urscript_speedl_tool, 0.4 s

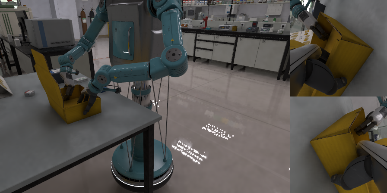R -444 427 950, -36 88 -31, 65 0 -76, 3, tips 12 38 123, 19 56 124, 4 57 124. L -282 413 764, -32 91 -27, 65 0 -76, 4, tips 15 -39 122, 22 -57 123, 4 -59 123. Base. Camera 1247, 0 41 91, 100 1 0

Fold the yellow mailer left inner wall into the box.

speedl(in_tool([0.000, 0.000, 0.000, 0.00, 0.00, 0.00]), a=5) # right
rq_move(255) # right
set_thumb([0.000, 0.000, 0.000]) # right
set_index([0.000, 0.000, 0.000]) # right
set_middle([0.000, 0.000, 0.000]) # right
speedl(in_tool([0.001, 0.002, 0.015, 0.02, -0.48, 0.01]), a=5) # left
rq_move(255) # left
set_thumb([-0.004, 0.026, 0.013]) # left
set_index([0.001, -0.014, 0.008]) # left
set_middle([-0.001, -0.005, 0.005]) # left
set_base([0.000, 0.000, 0.000])
